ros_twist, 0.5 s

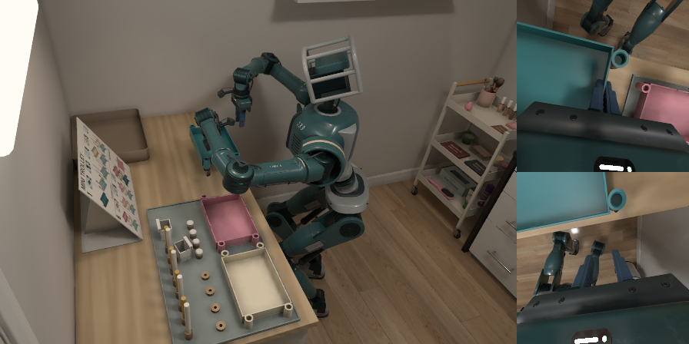R 372 -127 152, 1 0 -100, 48 -88 0, 34. L 402 104 116, -31 -17 -94, -44 90 -2, 3. Base. Camera 200 1363 1049, 4 -79 -61, -99 -10 7

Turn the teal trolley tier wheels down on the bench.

right_twist: {linear: {x: 0.000, y: 0.000, z: 0.000}, angular: {x: 0.00, y: 0.00, z: 0.00}}
right_gripper: {position: 0.034}
left_twist: {linear: {x: -0.001, y: 0.003, z: -0.032}, angular: {x: 0.00, y: 0.00, z: 0.02}}
left_gripper: {position: 0.000}
cmd_vel: {linear: {x: 0.000, y: 0.000}, angular: {z: 0.000}}
